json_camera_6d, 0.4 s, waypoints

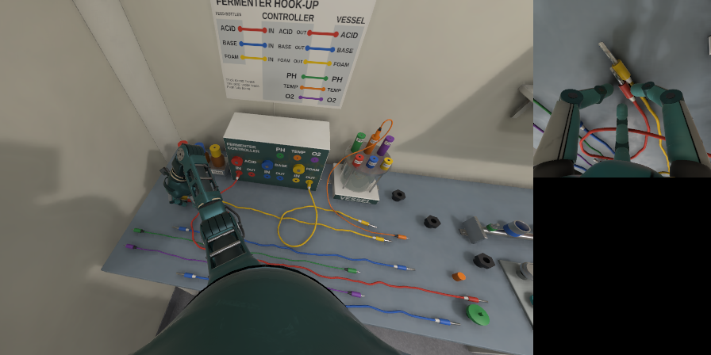R -296 93 786, 0 61 80, 92 -31 23, 31, tips 0 -24 153, 21 12 152, -20 12 152. Base. Camera 695, 0 -62 -79
{"arm": {"position": [-0.296, 0.093, 0.786], "rotation": [-0.382, -0.734, 0.561, 0.924, -0.305, 0.230], "gripper": 0.031, "thumb": [0.000, -0.024, 0.153], "index": [0.021, 0.012, 0.152], "middle": [-0.020, 0.012, 0.152]}, "base": [0.000, 0.000, 0.000]}

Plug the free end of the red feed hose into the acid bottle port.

{"arm": {"position": [-0.296, 0.101, 0.792], "rotation": [-0.383, -0.723, 0.575, 0.924, -0.305, 0.232], "gripper": 0.024, "thumb": [0.000, -0.016, 0.153], "index": [0.023, 0.014, 0.153], "middle": [-0.015, 0.009, 0.152]}, "base": [0.000, 0.000, 0.000]}
